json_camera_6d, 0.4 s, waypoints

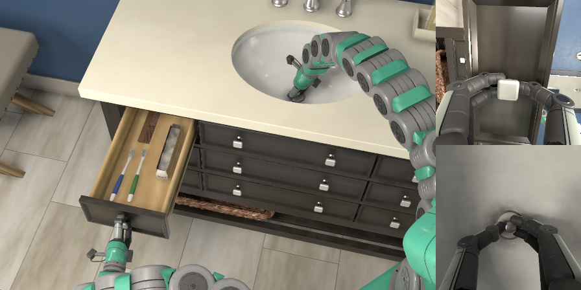R 253 -171 1951, -16 36 92, 65 -66 38, 8, tips 0 -12 144, 12 11 145, -12 14 144. L -266 209 1723, 7 -79 61, -1 -61 -79, 9, tips 0 16 128, 12 -12 132, -12 -9 129. Camera 1595, -2 -55 -83
{"right": {"position": [0.253, -0.171, 1.951], "rotation": [-0.740, -0.660, 0.129, 0.653, -0.658, 0.375], "gripper": 0.008, "thumb": [0.000, -0.012, 0.144], "index": [0.012, 0.011, 0.145], "middle": [-0.012, 0.014, 0.144]}, "left": {"position": [-0.266, 0.209, 1.723], "rotation": [-0.997, -0.049, 0.057, -0.015, -0.612, -0.791], "gripper": 0.009, "thumb": [0.000, 0.016, 0.128], "index": [0.012, -0.012, 0.132], "middle": [-0.012, -0.009, 0.129]}}

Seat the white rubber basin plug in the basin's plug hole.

{"right": {"position": [0.253, -0.171, 1.950], "rotation": [-0.740, -0.659, 0.134, 0.652, -0.655, 0.382], "gripper": 0.012, "thumb": [0.000, -0.015, 0.144], "index": [0.012, 0.013, 0.145], "middle": [-0.012, 0.017, 0.144]}, "left": {"position": [-0.265, 0.209, 1.725], "rotation": [-0.998, -0.045, 0.050, -0.012, -0.622, -0.783], "gripper": 0.000, "thumb": [0.000, 0.001, 0.120], "index": [0.012, 0.002, 0.123], "middle": [-0.012, 0.002, 0.124]}}
